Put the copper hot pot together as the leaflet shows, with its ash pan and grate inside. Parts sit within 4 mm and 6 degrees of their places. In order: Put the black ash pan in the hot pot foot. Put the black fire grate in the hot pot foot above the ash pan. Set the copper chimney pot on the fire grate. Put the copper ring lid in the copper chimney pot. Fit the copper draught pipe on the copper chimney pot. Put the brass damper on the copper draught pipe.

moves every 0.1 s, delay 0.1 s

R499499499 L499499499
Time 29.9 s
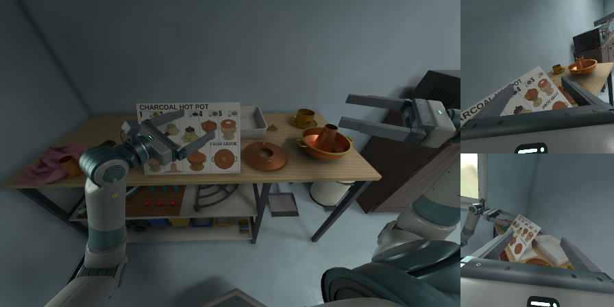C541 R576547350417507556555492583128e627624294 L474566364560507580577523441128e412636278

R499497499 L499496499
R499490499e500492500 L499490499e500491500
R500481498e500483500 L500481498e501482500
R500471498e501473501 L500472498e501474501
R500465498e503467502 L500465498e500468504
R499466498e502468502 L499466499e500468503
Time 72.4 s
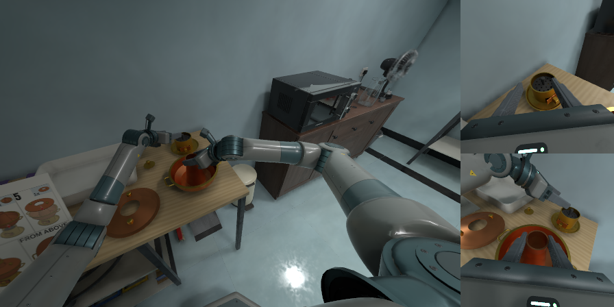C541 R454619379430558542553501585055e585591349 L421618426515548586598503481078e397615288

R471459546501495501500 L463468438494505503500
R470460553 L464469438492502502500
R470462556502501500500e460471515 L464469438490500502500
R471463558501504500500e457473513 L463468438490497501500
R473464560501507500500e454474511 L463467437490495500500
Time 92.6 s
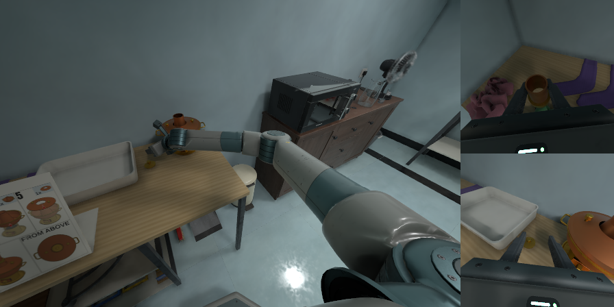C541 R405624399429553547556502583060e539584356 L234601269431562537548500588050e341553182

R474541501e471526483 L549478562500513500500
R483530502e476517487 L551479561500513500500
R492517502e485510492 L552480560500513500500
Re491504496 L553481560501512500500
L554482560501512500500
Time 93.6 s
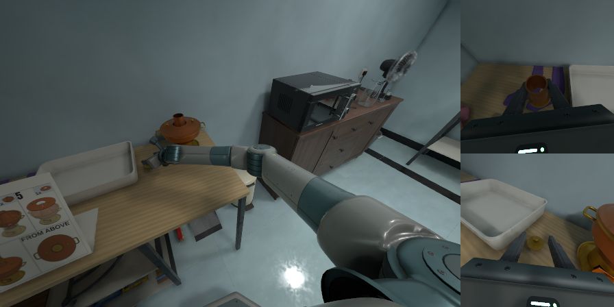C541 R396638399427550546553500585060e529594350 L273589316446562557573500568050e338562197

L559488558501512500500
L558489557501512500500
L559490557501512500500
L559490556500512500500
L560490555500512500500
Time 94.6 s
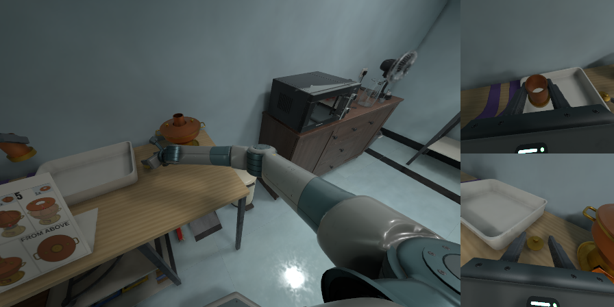C541 R396638399427550546553500585060e528594349 L318582360467562572591500542050e339571231

L563494552500511500500
L563494552500512500500
L563495552500512500500
L563496551501511500500
L564495551501511501500
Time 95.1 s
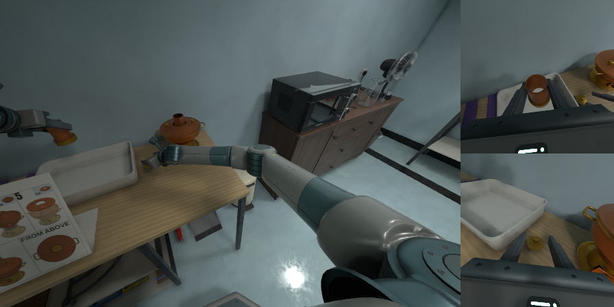C541 R396638399427550546553500585060e528594349 L341581381479562576596500527050e345573251

L564496550501511501500
L565496550500511500500
L565497549500511500500
L566497548500511500500
L566498548501511500500
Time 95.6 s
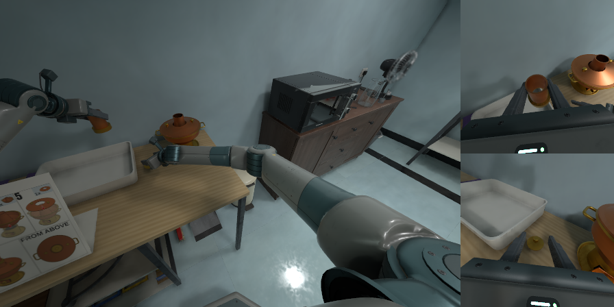C541 R396638399427550546553500585060e528594349 L366580401490562578599500513050e355573271

L566498547501510500500
L566499547501510500500
L567499546501510500500
L567500545501510501500
L568501544501510501500
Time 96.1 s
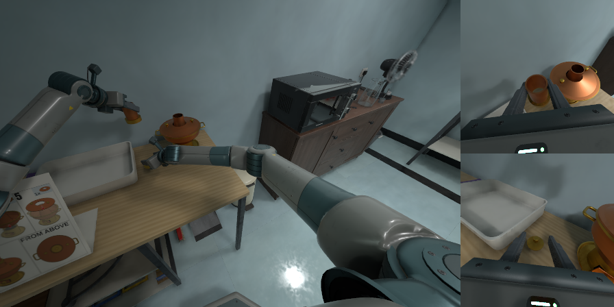C541 R396638399427550546553500585060e528594349 L391581420501562579600500499050e369571289

L568501543500510501500
L569501543500510500500
L568503541500510500500
L564504537501509500500
L557506531501508500500
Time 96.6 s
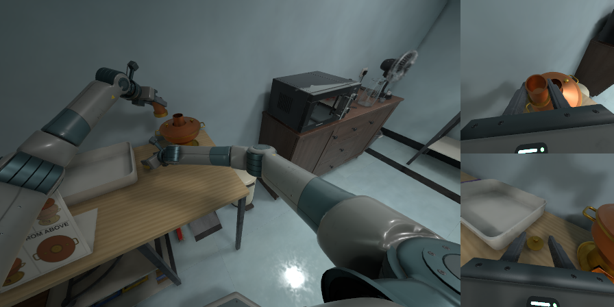C541 R396638399427550546553500585060e528594349 L417582438512562578599500485050e389567304

R501499499 L544507522
L530506514501503500500
L517504506
hold
hold
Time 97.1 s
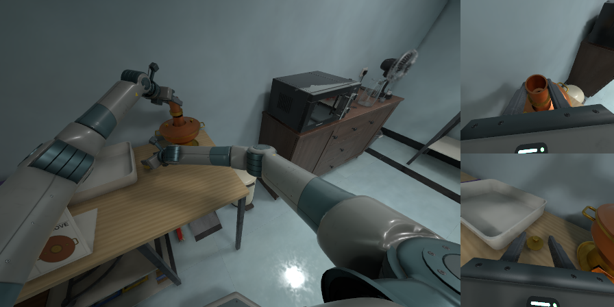C541 R396638399427550546553500585060e528594349 L431585446517561577598500479050e404564312

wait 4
L500499498
R500499498
hold
hold
hold
L500503499
L500508499499500501500
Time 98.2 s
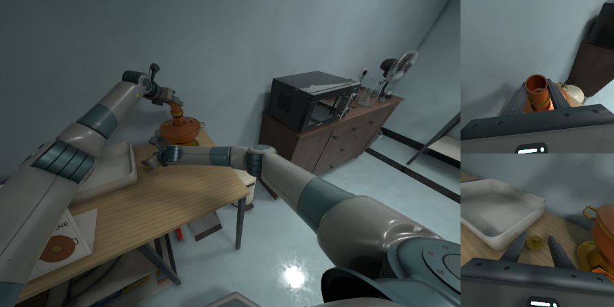C541 R395638398427550546553500585060e528594349 L431585446517561577598500479050e404565312

L500513499
L501514499
L501513498500500500500
L501511498
L500507498
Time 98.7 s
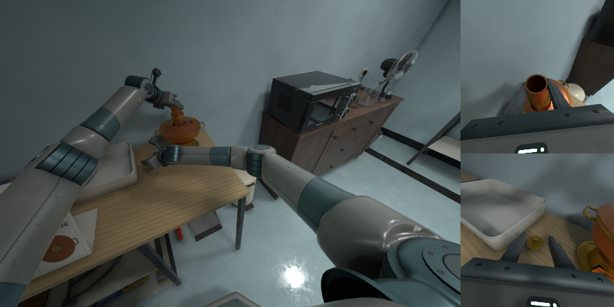C541 R395638398427550546553500585060e528594349 L431590446516562577598500479050e405567312

L500504498
hold
hold
L501500498500500500522
hold
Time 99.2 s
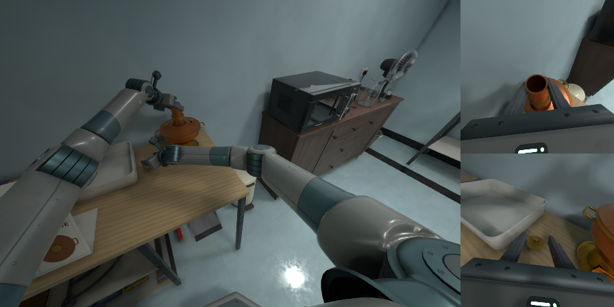C541 R395638399427550546553500585060e528594349 L431592446517562577598500479053e404568312

hold
hold
R498502500500500500480 L500495495
R493508503 L499488490
R488516506 L497479482
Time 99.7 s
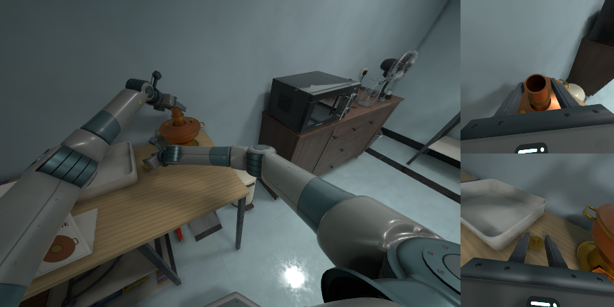C541 R395639399427550546553500585040e527594349 L431592446517562577598500479072e404568312

R485521509 L494468474
R486520509 L493465472
R489516507 L495469475
R493510504 L498479482
L500488490499500500500
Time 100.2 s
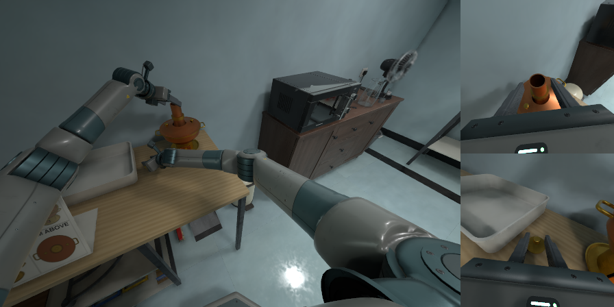C541 R390646402427550546553500585040e520596345 L429581437516561577598500479072e395567308

hold
hold
R501499499501500501460
hold
hold
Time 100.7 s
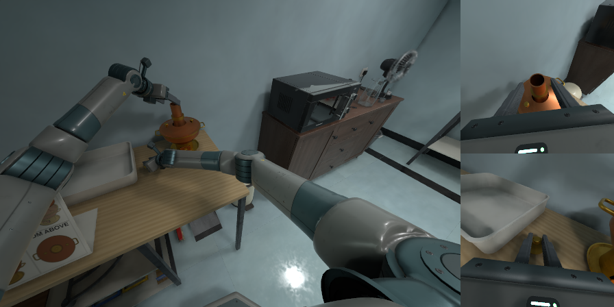C541 R389647403427550546553500585019e518596344 L429579436516562577598500479072e394566307

R501500498500500500500
hold
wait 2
R501492499 L500491493500500500540
R502483500 L498480487500500500540
R507465503e508476513 L496463478500500500540
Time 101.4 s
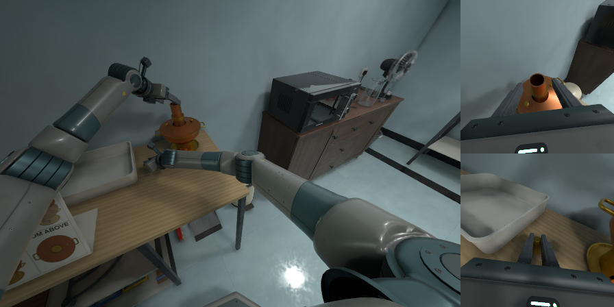C541 R389647403427550546553500585019e518597344 L429578435517562577598500479093e393565307

R512450505500498500500 L494449469500500500520
R520439507500497500500 L494439463
R527434507500496500500 L493435460
R532432507500496500500 L493433460
R535431507500496500500e538450522 L493432460
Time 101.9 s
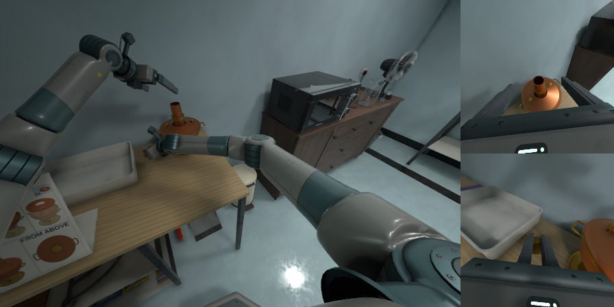C541 R394630405426550545551500586019e526586351 L426561425516562577598500479128e386558303

R537432507500496500500 L493432459
R538433508 L493432459
R540434510 L493435460
R540434513 L494441464
R541435517499502500500e532458506 L495452471
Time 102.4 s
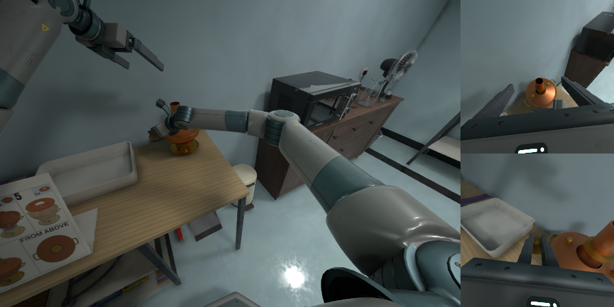C541 R408604409424550542548499588019e542568358 L423535410516562577598500479128e379544298

R540437522500504500500e529459504 L496466479e499482496
R539439529500507500500e521462502 L498480487
R536443537500510500500e513465500
R532451548500515500500 L500496497
R526461557500518500500
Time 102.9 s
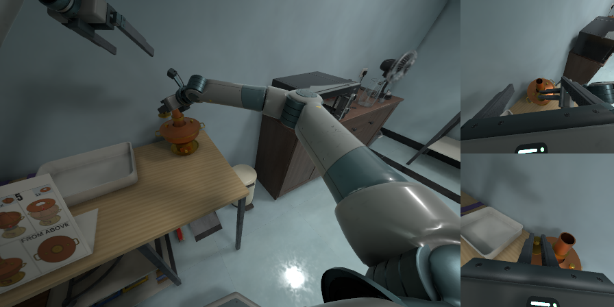C541 R424578420427550547554500584019e553552360 L421522402517562577598500479128e377537296

R517476559500520500500
R508489554501519500500
R501501541501514500500
R499507527501509500500
R499507514
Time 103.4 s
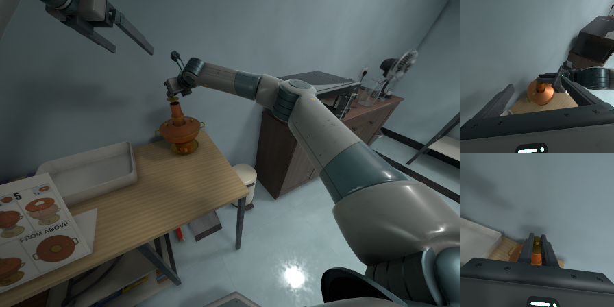C541 R429571441440550562572500570019e546546359 L421521402517562577598500479128e378536296

hold
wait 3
R501499499
R501499499
hold
R501502499
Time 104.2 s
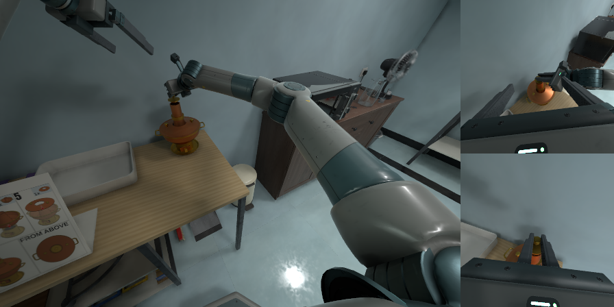C541 R428573443441550564573500568019e543547359 L421521402517562577598500479128e378536295

R500507499501500501500
R500512499
R501514498
R501511498
R501506498
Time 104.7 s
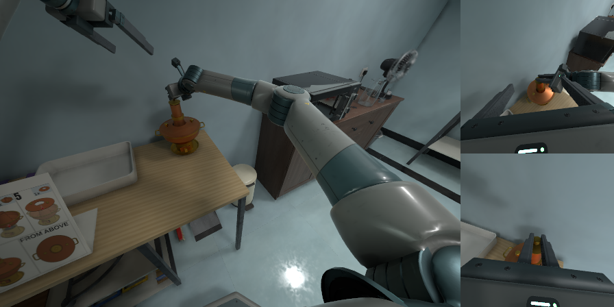C541 R428577444441549564573500568019e543549359 L421521402517562577598500479128e378536295

hold
hold
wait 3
R501500499500500500522
hold
hold
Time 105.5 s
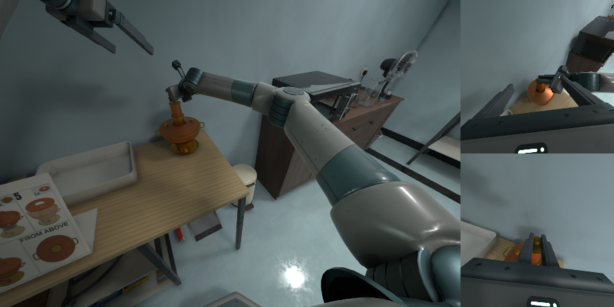C541 R428578444441549564573500568019e543550359 L421521402517562577598500479128e378536296

hold
R502495496
R505490493
R513481487500500500540
R524474481500500500540e528484501
R537472477500500500540
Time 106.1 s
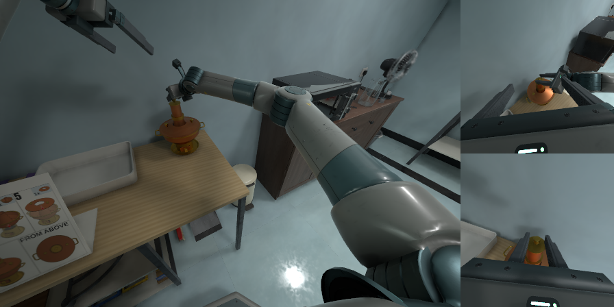C541 R429577443441549564573500568041e545550359 L421521402517562577598500479128e378536295

R549476476500500500540
R557484476499500500536
R561489477
R560493479
R556495481
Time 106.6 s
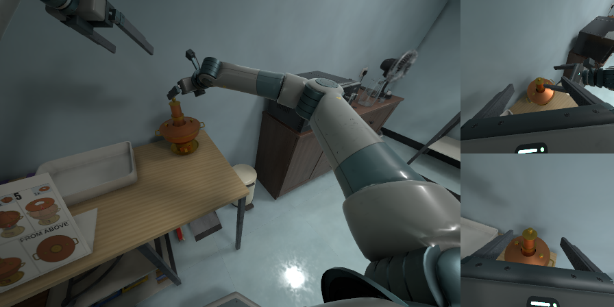C541 R447568434441549564574500568128e566545359 L421521402517562577598500479128e378536296

R547496484e545499491
R535497488
R522498492
R511498495
hold
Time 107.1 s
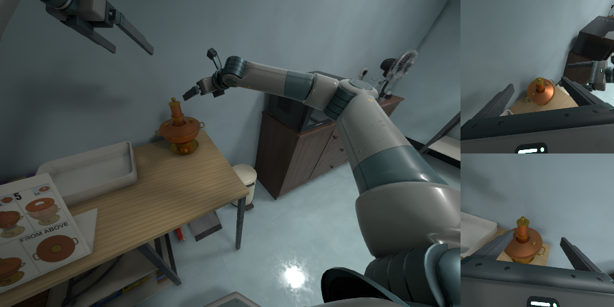C541 R464566429441549564574500568128e583545356 L421521402517562577598500479128e377536296

hold
R500499498
hold
hold
hold
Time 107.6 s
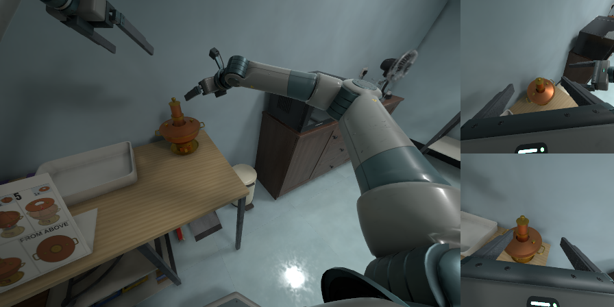C541 R466566428441549564574500568128e585545356 L421521402516562577598500479128e378536296

hold
hold
hold
hold
hold
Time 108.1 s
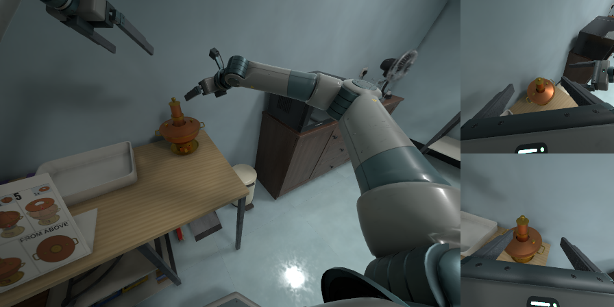C541 R466566428441549564574500568128e585545356 L421521402516562577598500479128e378536296

done
